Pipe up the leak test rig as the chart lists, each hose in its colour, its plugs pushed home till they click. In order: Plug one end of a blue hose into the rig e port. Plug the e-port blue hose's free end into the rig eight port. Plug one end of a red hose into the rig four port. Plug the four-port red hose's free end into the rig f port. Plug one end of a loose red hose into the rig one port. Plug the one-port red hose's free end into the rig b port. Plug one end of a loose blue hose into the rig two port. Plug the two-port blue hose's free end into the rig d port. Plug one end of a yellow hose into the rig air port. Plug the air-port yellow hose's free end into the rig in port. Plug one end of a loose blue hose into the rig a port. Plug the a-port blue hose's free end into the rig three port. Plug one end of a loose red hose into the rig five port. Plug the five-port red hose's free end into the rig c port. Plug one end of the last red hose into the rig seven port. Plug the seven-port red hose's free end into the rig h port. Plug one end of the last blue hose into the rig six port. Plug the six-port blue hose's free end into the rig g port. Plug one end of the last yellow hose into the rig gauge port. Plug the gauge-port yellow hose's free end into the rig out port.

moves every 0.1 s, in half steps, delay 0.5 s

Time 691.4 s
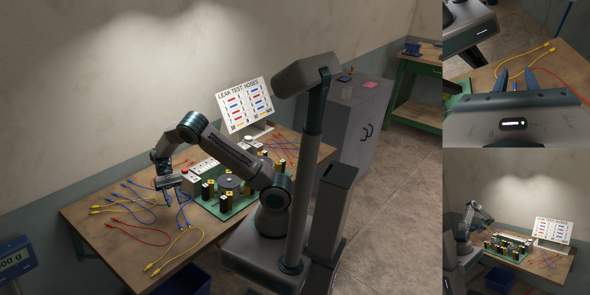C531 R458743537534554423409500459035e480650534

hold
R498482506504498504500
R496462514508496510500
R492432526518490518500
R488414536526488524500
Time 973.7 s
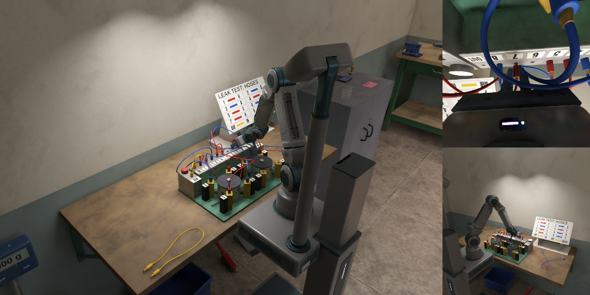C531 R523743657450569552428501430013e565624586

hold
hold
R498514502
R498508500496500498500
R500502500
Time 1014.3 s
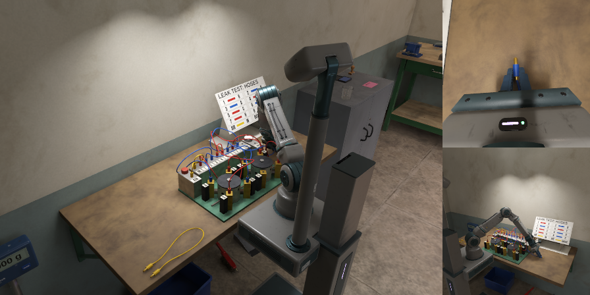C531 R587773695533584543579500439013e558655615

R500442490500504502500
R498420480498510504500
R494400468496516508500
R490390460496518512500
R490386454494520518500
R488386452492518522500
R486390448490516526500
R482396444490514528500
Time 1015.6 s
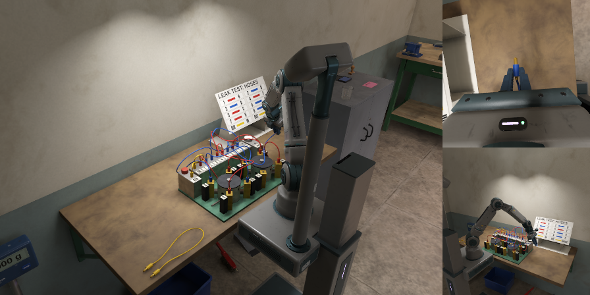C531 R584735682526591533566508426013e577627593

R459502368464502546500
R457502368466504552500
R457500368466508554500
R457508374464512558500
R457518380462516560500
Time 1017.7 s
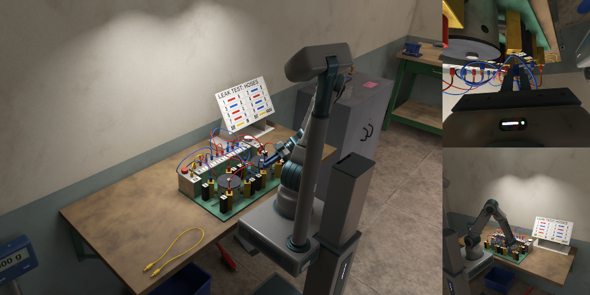C531 R558738607419555480525501403013e612625582

R500514500
R500514500
R500514500
hold
R500506500
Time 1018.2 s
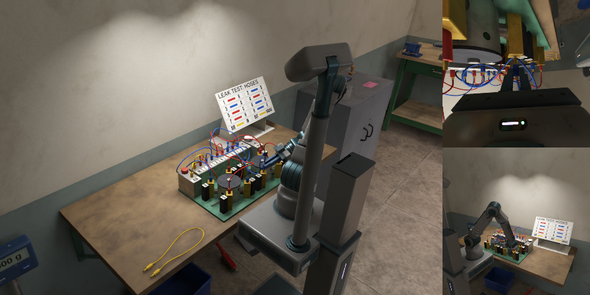C531 R559741607417550478526500403013e616629586

hold
R500502500500500498500
hold
hold
R500512500
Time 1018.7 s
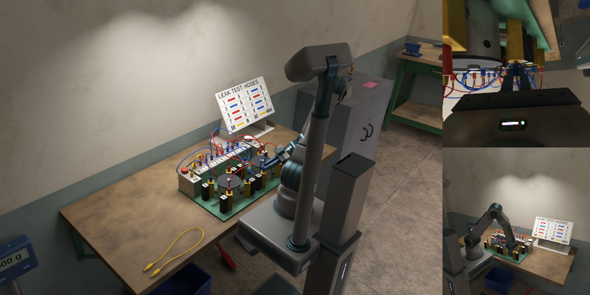C531 R559744607416550478525500403013e618632588

R500520500
R498524498500498496500
R498524498
R498520500502500494500
hold
R500516500
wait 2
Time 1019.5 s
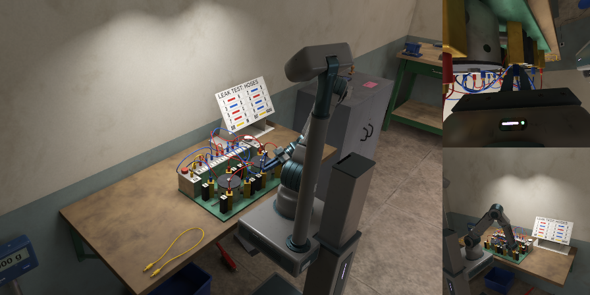C531 R558745607416550477526500403013e618634590

R500510500
R500506500500500496500
R500502500
R500498500
hold
hold
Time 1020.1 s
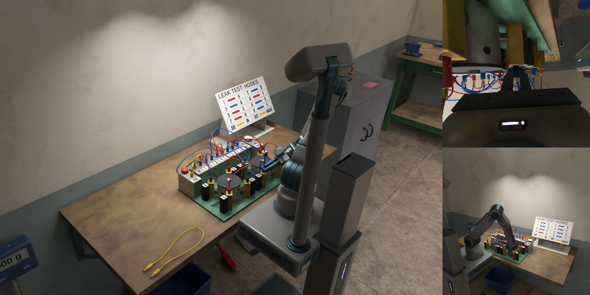C531 R558746607416550478526500403013e619634590

R500498500500500500514
hold
hold
hold
R502498500
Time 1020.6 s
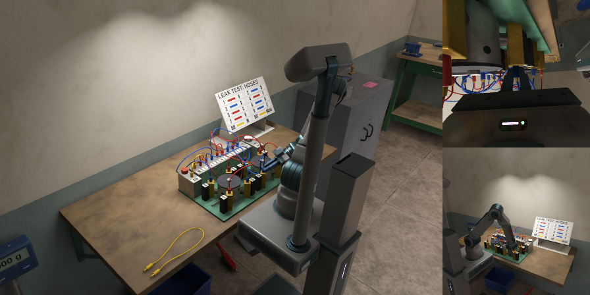C531 R558746607417551478526499403013e618634590

R510490502
R520478506
R536454510
R544430512
R540410514498500500500
R520406512494502498509
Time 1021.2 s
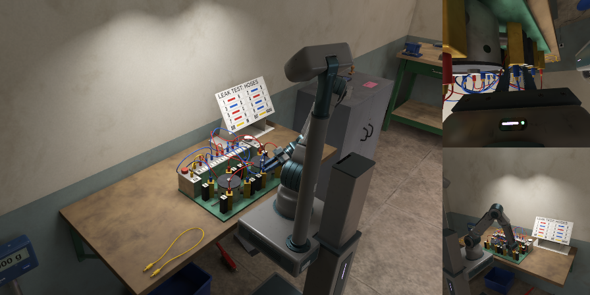C531 R559745607417551477526499403027e618633590

R480424510484506496500
R438446504476508494500
R398470503468510492500
R378484501466510490500
R370492499464512488500
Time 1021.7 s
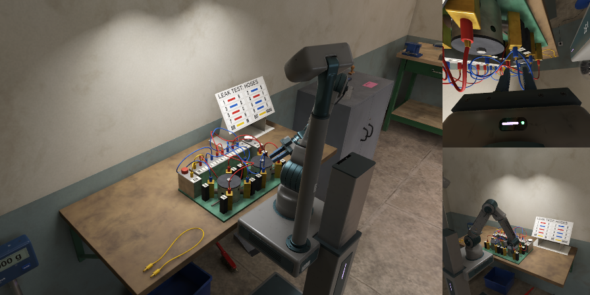C531 R567730610417551477526499403027e614625580

R372492495462514488500
R378494485460518486500
R384496473458520484500
R388498459456518482500
R388500451456516482500
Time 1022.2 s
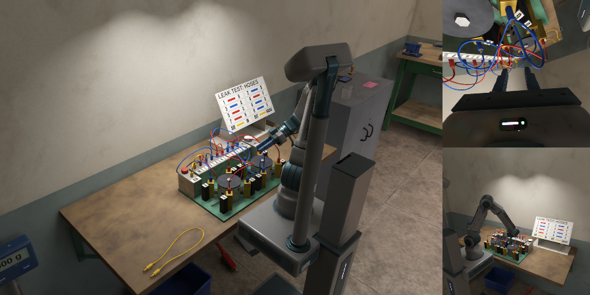C531 R547719611419551471518474405036e601618575

R384500441456514480500
R382500431458514478500
R381500417460510478500
R383500405462510478500
R389500395464508478500
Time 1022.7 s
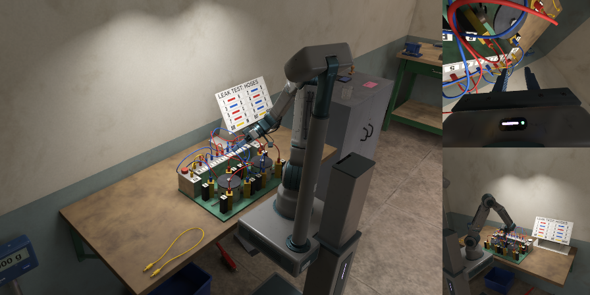C531 R517718605421550464499441420036e590618578

R395498385464508476500
R403498379464508476500
R409498377466510476500
R423500373466512474500
R437500366466514472500
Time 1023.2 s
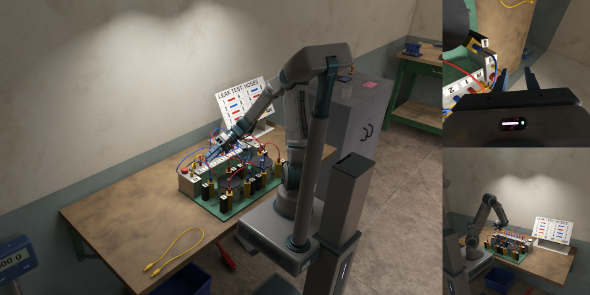C531 R488718585427549453479418447036e576619581

R455500360466512470500
R465498356468512468500
R475498352468512466500
R483500348468512466500
R493506350468512466500
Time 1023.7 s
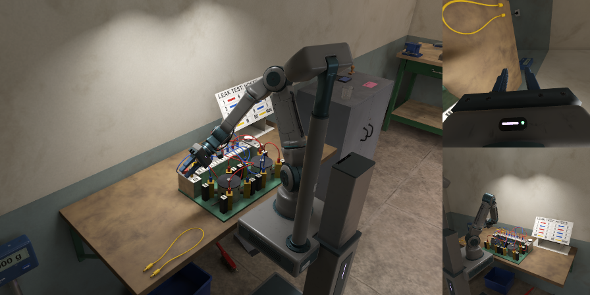C531 R465718554433549443457413476036e561621580

R501514358470514462500
R503536380470520458500
R503558402470526454500
R495586426472532450500
R486600438476534448500
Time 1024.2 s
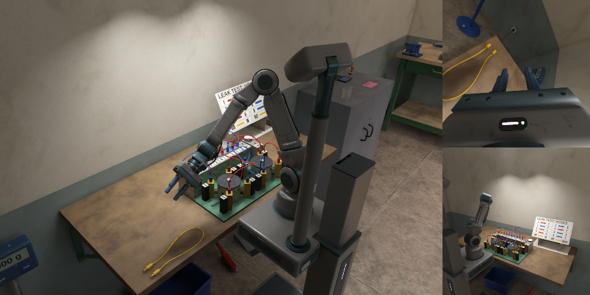C531 R457718517441549436433426505036e548622574

R472608444478536450500
R462606450480538454500
R462600458484534462500
R470586468488528472500
R480562482492516484500e458542462
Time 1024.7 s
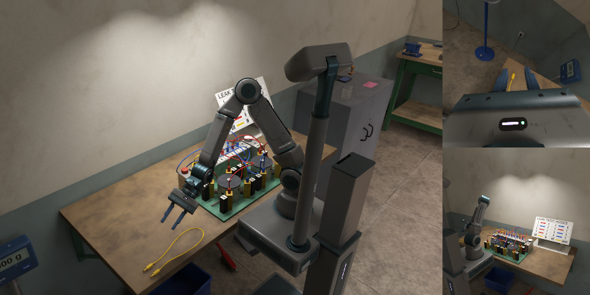C531 R457732491448553434415463537036e530630568

R490538492496508494500e476524476
R498518498
hold
R500500502
hold
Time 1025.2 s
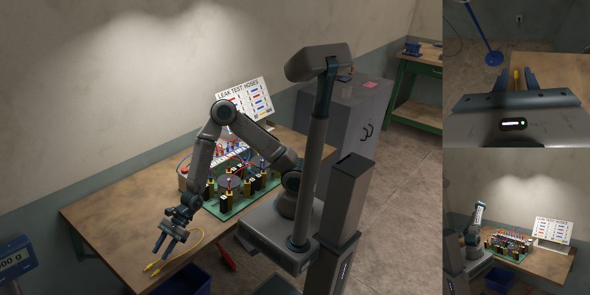C531 R449757479450561439422499563036e508646557

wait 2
R498512494502500498493
R494526488
R494538486
R494540488502502500500
R498536492
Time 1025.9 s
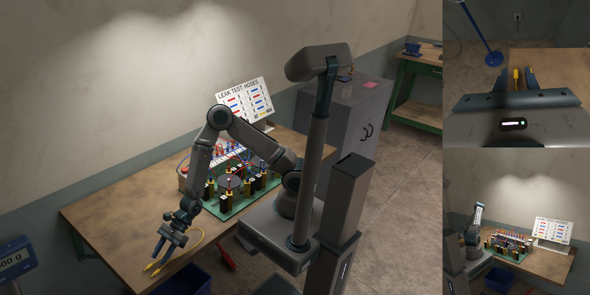C531 R448761479449561439423500564036e505650554

R498528496
R500520500
R500512502
hold
hold
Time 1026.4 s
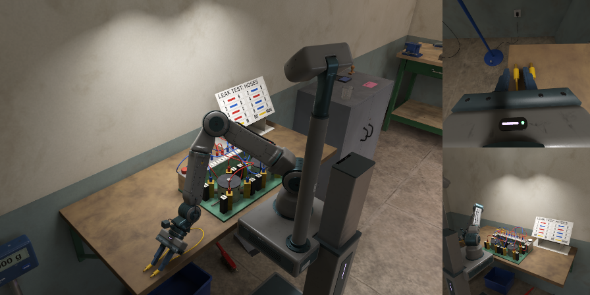C531 R447768476449563441424500565029e501654550

R500500500
R500500500500500500471
hold
hold
hold
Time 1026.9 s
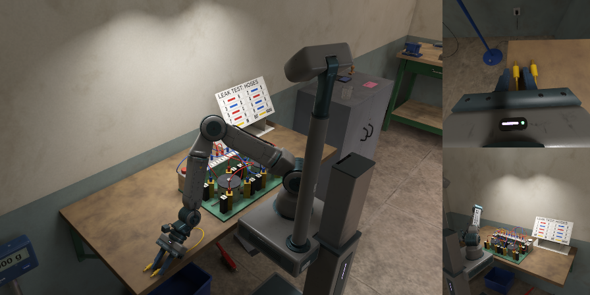C531 R447772476449563441424500565029e499658548

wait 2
R500486500
R500466500e518468492
R500436502502500498500e536442492
R498410504504500498500e554420490
R496386506508500498500e570408498
R494374506510500498500e576412511
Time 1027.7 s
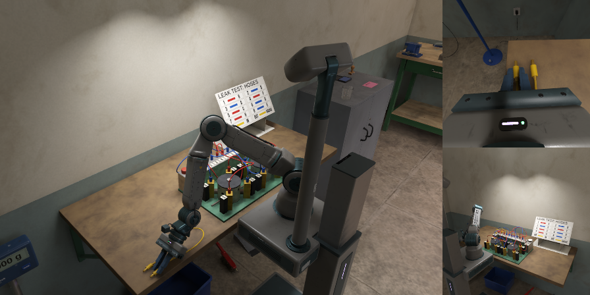C531 R447772476449563441424500565013e499658548

R494370508510500498500
R492370508510498498500
R492370508510498496500
R490370508512500496500
R490370508510500496500
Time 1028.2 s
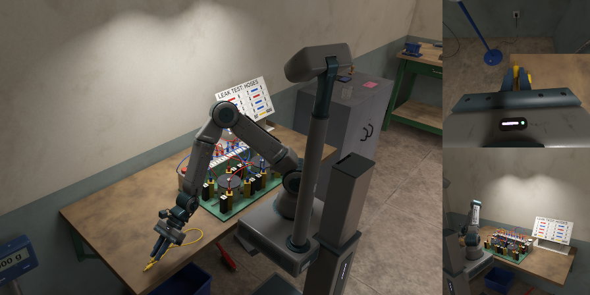C531 R446752477450565443424498565013e509643547

R492370506510498498500
R492370508510498498500
R492368506510498498500
R492368504510500496500e510500516
R492368506510500498500
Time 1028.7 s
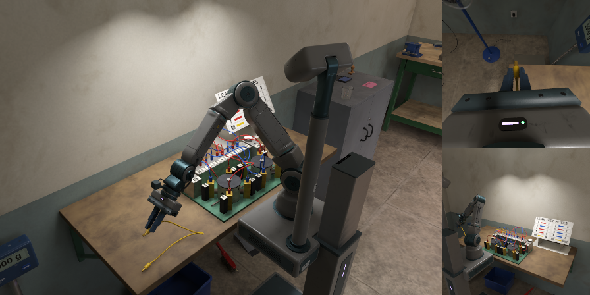C531 R444718479452572449424495564013e526629558

R490368510508502504500
R492368510504504512500
R498370516502506520500
R502370528500508524500e548478508
R510372542500508526500e556478516
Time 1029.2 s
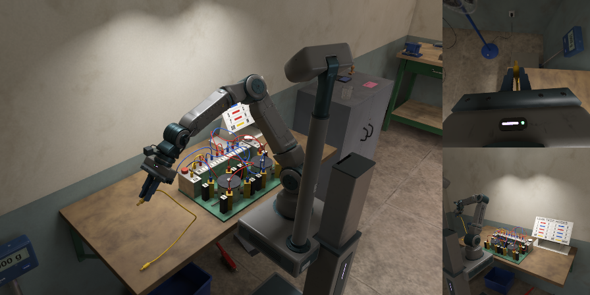C531 R442685480455577455423491563013e533626566

R516376550502508526500
R520378552504508528500
R522380552504508526500
R524390560504508524500
R532408570506508522500
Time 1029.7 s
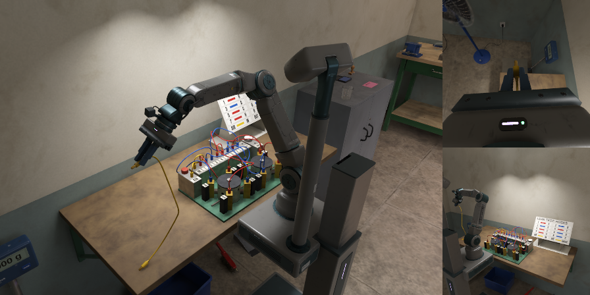C531 R442652485443571459428479566013e542622565

R547440586512508516500
R559468598516508508500
R563490610518508502500e566516558
R561500614520508500500e564520556
R551500618522510500500e556522550
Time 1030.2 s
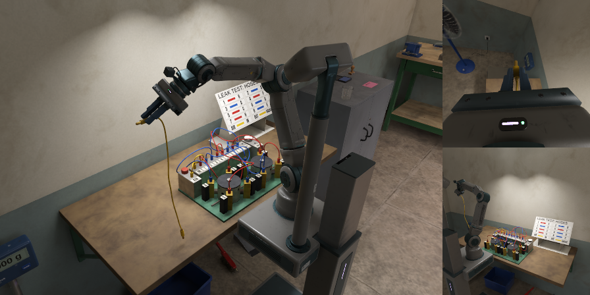C531 R447622500425557466439462569013e557617568

R537496620524510500500e544520542
R517480624524512504500e536514526
R505460626526514508500e534504506
R497436626528518514500e526496492
R493424616530518516500e516492488
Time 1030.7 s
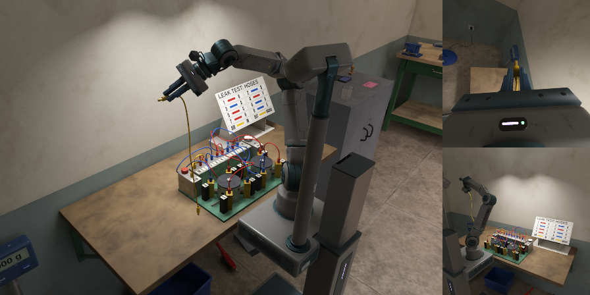C531 R462616525420556480447448567013e574619580

R493446578520512512500e506494492
R496478534
hold
hold
hold
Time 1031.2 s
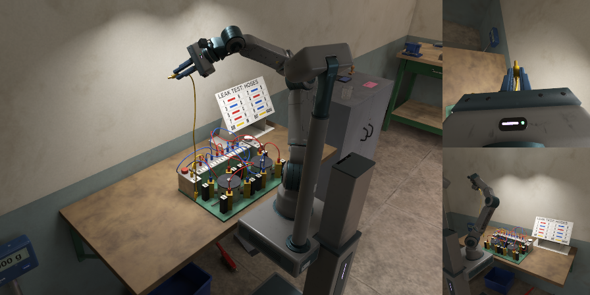C531 R466606556415552502459430559013e584622585

hold
hold
hold
R502462548514508508500
R505424598528516514500
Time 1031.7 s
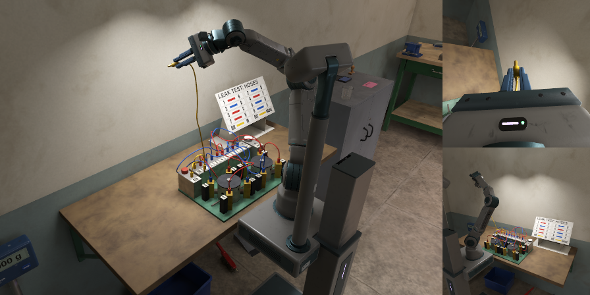C531 R465601563413549508464425556013e585621584

R513402626538520518500
R519402624540522518500
R525402620544526518500e516490480
R533404620546526518500e520490480
R547416622548528516500
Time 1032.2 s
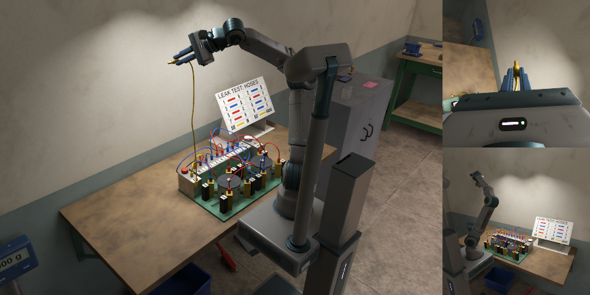C531 R465597569412545514468421552013e585621584

R563432624548530512500
R583450625546532502500
R599462623544534492500
R611470619542536486500e554506494
R617474613542538482500
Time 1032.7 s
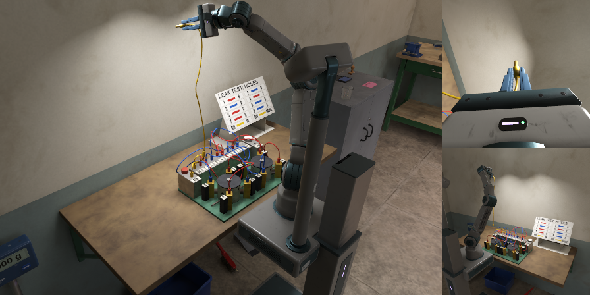C531 R472573599413522544488404524013e587619580

R623474603540540478500
R627476593536540474500
R629486583530538470500
R633500573520536466500
R632520561508534460500
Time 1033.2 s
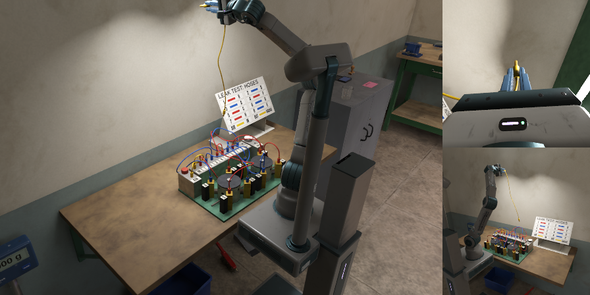C531 R495562630430502571486402489013e598621580

R630534551498534456500
R626542545492530456500
R622544545486528458500
R612550551480524460500
R600558557476520464500
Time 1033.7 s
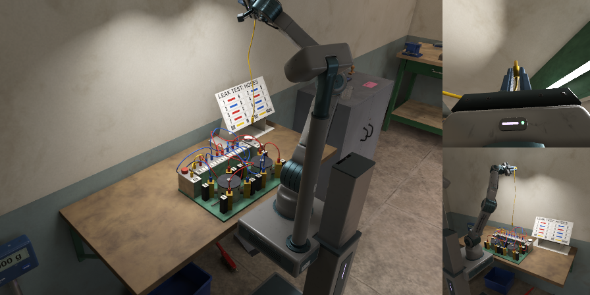C531 R528559652456496590455414474013e611623577

R586572565474514468500
R577584573472512472500
R567594576472508476500
R559598574472506480500
R559600572474504482500
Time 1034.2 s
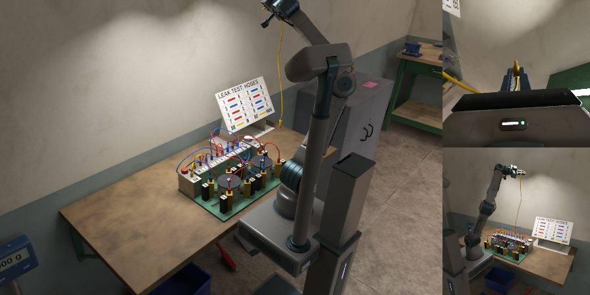C531 R558571663480518596423436496013e619624574

R561600574474504484500
R559600572474502486500
R554600570474502488500
R552606564474502488500
R548612558472502488500
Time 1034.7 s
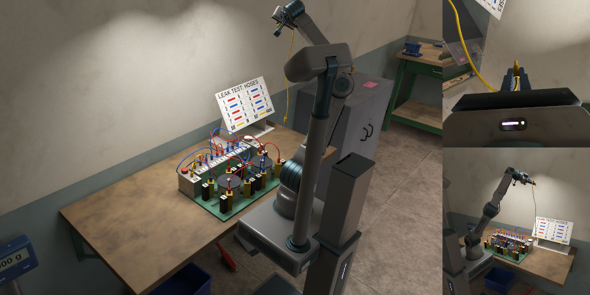C531 R576593681494543590412455515013e621629580

R542616550472500490500
R538618542472498492500
R538620538472498494500
R532618534472500496500
R514616522474500496500
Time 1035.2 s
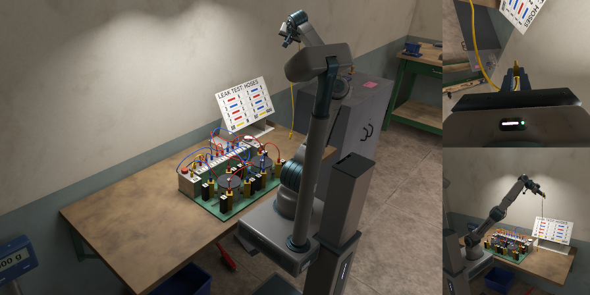C531 R590620699501563578408470525013e622637591

R492612504476498496500
R468608478478498496500e522536514
R450604458480498496500
R438604446486498494500
R436600440492498494500
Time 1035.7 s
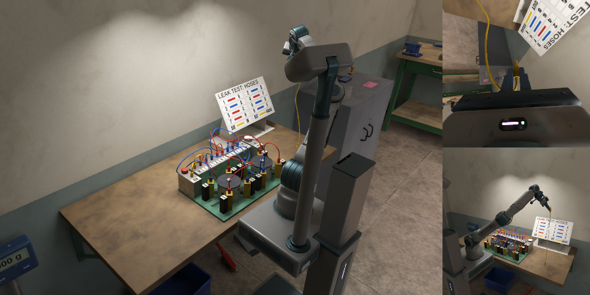C531 R599650709504579561406482530013e622647601

R432596438500498494500
R430588438504498494500e526514492
R422574435506498494500e512508496
R416560431508498494500e498498500
R415554429508498494500e486490502
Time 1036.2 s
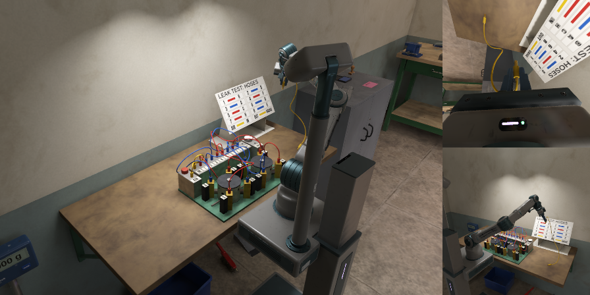C531 R588677701507588548405491530013e628655604

R422560433508498494500e480492510
R438580446506498494500e480506518
R454600462508500494500e482520526
R466614472508498494500e482532532
R472616476506498494500e482536534
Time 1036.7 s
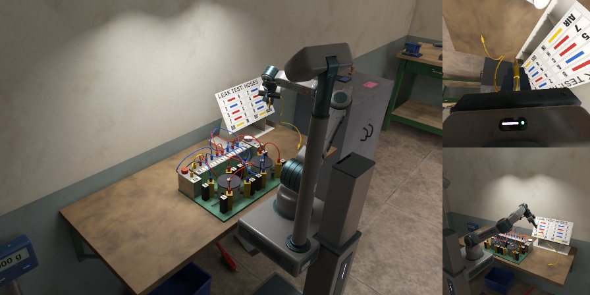C531 R569696685511585552404495529013e633657602

R480606482504498496500e484540532
R488588488e484540528
R494562494502500498500e492530520
R498538496
R500516498
